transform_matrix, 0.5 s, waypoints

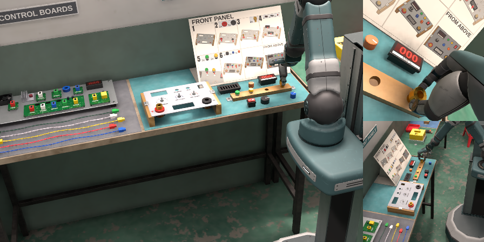R -49 -536 47, 0 0 -100, -23 -97 0, 9, tips 15 31 124, 15 65 125, 7 44 69. Base. Camera 742 1171 1117, -16 -81 -56, -97 24 -6
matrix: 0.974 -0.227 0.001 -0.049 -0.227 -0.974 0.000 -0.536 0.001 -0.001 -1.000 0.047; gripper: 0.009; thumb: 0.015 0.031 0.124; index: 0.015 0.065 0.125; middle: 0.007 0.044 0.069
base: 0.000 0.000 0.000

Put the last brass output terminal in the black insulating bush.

matrix: 0.974 -0.228 0.001 -0.047 -0.228 -0.974 0.000 -0.536 0.001 0.000 -1.000 0.069; gripper: 0.000; thumb: 0.017 0.049 0.117; index: 0.018 0.045 0.118; middle: 0.007 0.044 0.064
